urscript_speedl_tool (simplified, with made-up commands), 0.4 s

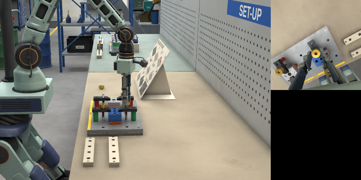R -33 500 1507, 0 100 0, -19 0 -98, 31. Base. Camera 630, 0 29 96, 100 -1 0

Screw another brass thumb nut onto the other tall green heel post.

speedl(in_tool([-0.001, 0.000, 0.013, 0.00, 0.00, 0.00]), a=5)
rq_move(220)
set_base([0.000, 0.000, 0.000])
